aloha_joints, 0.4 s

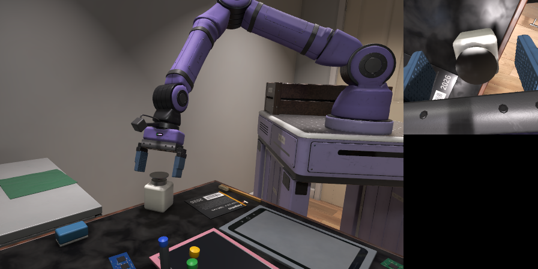R joints 104 63 42 102 126 -22 -17, 462 -677 109, 34 -10 -94, -29 -96 0, 94. Camera 1089 -555 326, -98 -3 -19, -3 100 4
[1.815, 1.107, 0.732, 1.778, 2.191, -0.378, -0.293, 1.00]

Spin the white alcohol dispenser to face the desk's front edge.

[1.788, 1.138, 0.660, 1.774, 2.148, -0.324, -0.262, 1.00]
